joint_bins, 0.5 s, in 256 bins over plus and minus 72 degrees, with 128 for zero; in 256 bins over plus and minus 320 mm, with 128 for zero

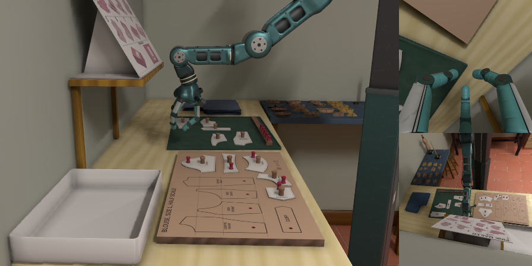R joints -36 43 46 -2 -110 1, 515 301 97, 29 15 -95, 77 55 32, 34, tips 0 -26 152, 22 12 152, -22 13 153. Torso joints 766. Base. Camera -304 1450 455, 52 -81 -27, -84 -54 0

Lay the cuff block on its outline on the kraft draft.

152 125 132 103 131 79 60 128 128 128 128 128 128 128 128 128 128 128 128 128
